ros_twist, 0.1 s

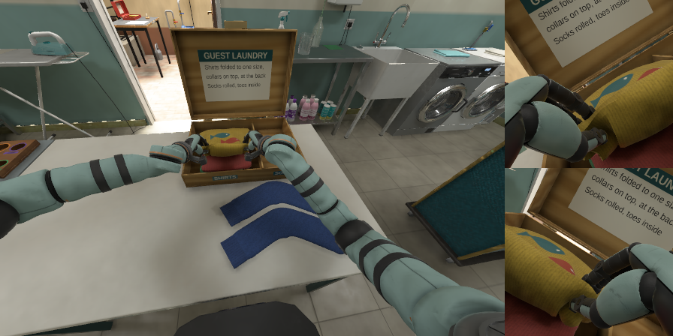R 654 -73 896, 36 35 -86, 92 2 39, 2, tips 15 35 103, 19 49 106, 8 50 106. L 657 76 895, 36 -35 -86, -92 3 -40, 2, tips 15 -35 103, 18 -51 106, 1 -49 105. Base. Head -9 37. Camera 176 -13 1314, 66 -12 -74, -15 -99 3

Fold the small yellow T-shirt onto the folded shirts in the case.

right_twist: {linear: {x: -0.061, y: 0.000, z: -0.046}, angular: {x: -0.31, y: 0.14, z: -0.13}}
right_gripper: {position: 0.000}
right_thumb: {thumb_x: 0.002, thumb_y: 0.006, thumb_z: -0.013}
right_index: {index_x: 0.000, index_y: 0.000, index_z: 0.000}
right_middle: {middle_x: 0.000, middle_y: 0.000, middle_z: 0.000}
left_twist: {linear: {x: -0.060, y: -0.003, z: -0.043}, angular: {x: 0.29, y: 0.14, z: 0.12}}
left_gripper: {position: 0.000}
left_thumb: {thumb_x: 0.000, thumb_y: 0.000, thumb_z: 0.000}
left_index: {index_x: 0.000, index_y: 0.000, index_z: 0.000}
left_middle: {middle_x: 0.000, middle_y: 0.000, middle_z: 0.000}
cmd_vel: {linear: {x: 0.000, y: 0.000}, angular: {z: 0.00}}
head: {pan: 0.00, tilt: 0.00}
